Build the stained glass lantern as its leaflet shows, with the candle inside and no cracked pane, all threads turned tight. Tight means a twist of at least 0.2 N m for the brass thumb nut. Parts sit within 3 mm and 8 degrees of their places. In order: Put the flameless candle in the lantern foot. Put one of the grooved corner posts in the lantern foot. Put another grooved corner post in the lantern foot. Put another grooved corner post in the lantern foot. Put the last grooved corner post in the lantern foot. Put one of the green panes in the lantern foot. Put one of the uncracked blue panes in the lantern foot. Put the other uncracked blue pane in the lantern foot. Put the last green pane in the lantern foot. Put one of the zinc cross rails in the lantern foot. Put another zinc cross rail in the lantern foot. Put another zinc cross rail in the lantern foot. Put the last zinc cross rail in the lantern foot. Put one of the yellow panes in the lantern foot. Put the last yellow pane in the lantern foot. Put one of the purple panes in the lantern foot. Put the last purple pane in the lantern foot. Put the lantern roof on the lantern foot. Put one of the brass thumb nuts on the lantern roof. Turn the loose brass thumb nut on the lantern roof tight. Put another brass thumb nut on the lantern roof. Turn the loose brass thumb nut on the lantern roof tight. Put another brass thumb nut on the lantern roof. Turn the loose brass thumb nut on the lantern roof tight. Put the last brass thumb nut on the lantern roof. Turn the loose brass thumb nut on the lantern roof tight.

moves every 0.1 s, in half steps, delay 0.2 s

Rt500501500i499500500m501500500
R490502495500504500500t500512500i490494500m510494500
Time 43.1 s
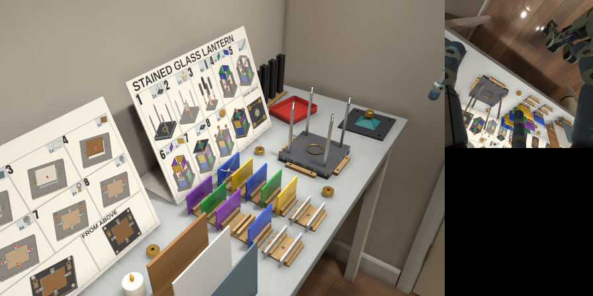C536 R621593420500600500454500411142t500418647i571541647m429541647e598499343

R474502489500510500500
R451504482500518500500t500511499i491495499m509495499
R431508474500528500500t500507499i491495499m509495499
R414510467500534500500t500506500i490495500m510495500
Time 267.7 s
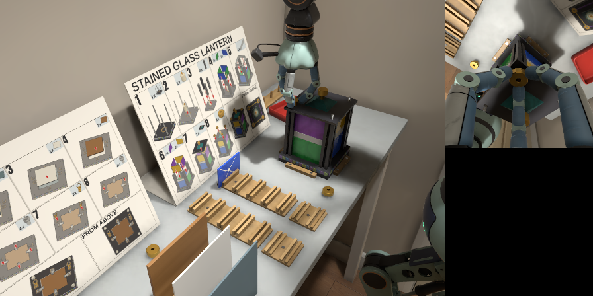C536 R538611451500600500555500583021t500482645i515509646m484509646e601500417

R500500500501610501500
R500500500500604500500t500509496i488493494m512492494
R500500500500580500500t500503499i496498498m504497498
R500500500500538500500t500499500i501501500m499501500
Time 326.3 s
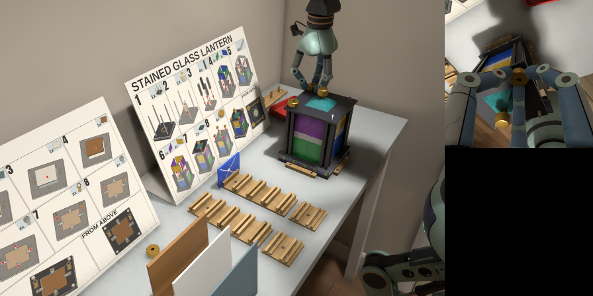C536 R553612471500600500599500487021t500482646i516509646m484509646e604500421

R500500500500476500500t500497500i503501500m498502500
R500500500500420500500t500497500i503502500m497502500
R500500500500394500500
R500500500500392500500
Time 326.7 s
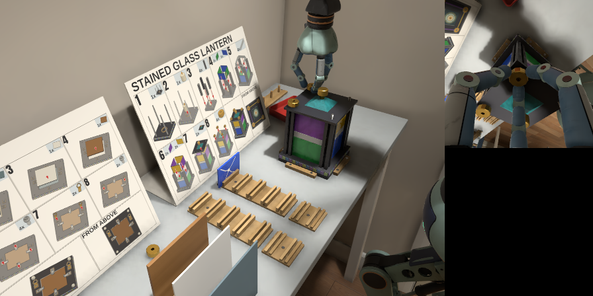C536 R553612471500600500592500460025t500480647i518510646m482510647e604500421

R500500500500392500500t500499500i501501500m499501500
R500500500500394500500t500499500i501501500m499501500
R500500500499392499500t500499500i501501500m499501500
R500500500499390499500t500499500
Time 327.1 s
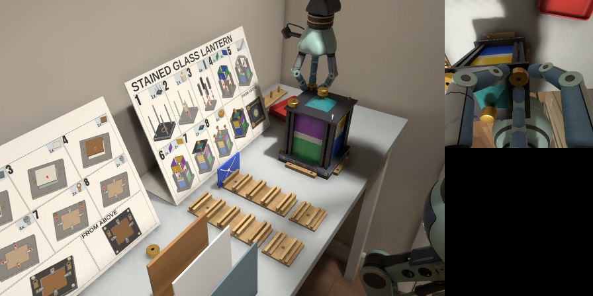C536 R553612471500600500595500530029t500477647i520511646m480511646e604500420

R500500500500390500500
R500500500500390500500
R500500500500390500500i501500500
R500500500500392500500
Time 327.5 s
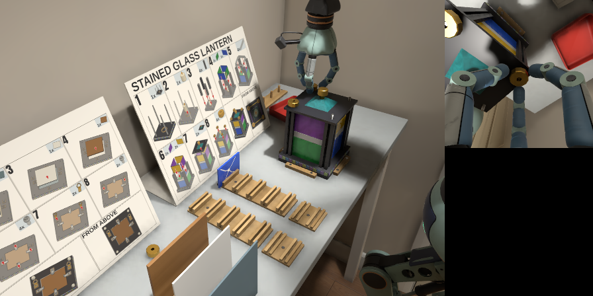C536 R553612471500600500533500594032t500476647i521512646m479512647e604500421

R500500500500394500500
R500500500500392500500
R500500500500392500500
R500500500499390499500
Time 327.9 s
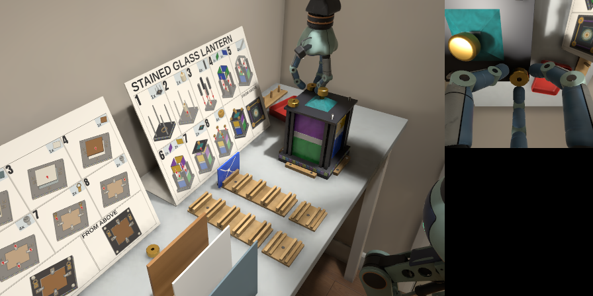C536 R553612471500600500453500588033t500476647i521512646m479512647e604500420

R500500500499392499500
R500500500500392500500
R500500500500392500500
R500500500500392500500
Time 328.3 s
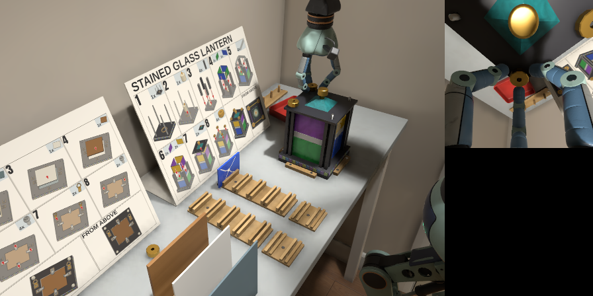C536 R553612471500600500403500525033t500476647i521512646m479512647e604500421

R500500500500390500500
R500500500500390500500
R500500500500392500500
R500500500500396500500t500505500i496498500m504497500
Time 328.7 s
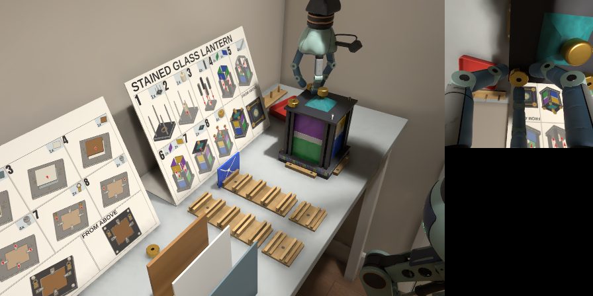C536 R553612471500600500416500445033t500476647i521512646m479512647e604500421

R500500500500426500500
R500500500500456500500t500505500m504497500
R500500500500478500500t500505500i496498500m504497500
Rt500500499i496498500m501500500
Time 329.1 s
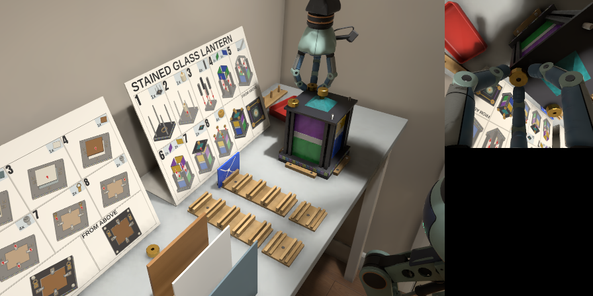C536 R553612471500600500473499404027t500479647i519511646m481511647e604500421

Rt500500499i499499500
Rt500506497i494496497m508496496
R500500500500508500500t500512496i489494494m514493493
R500500500500550500500t500512496i488493494m515492493
